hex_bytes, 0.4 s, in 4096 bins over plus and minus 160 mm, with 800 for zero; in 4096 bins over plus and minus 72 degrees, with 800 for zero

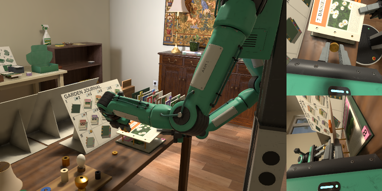R 96 542 1185, -99 6 9, 7 99 11, 5. L -67 487 1083, 31 78 55, 87 1 -50, 24. Base. Camera 612, 1 29 96, 100 -3 0

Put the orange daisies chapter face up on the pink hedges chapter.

7F0835808800800800FF5800800800800800800FEB800800800
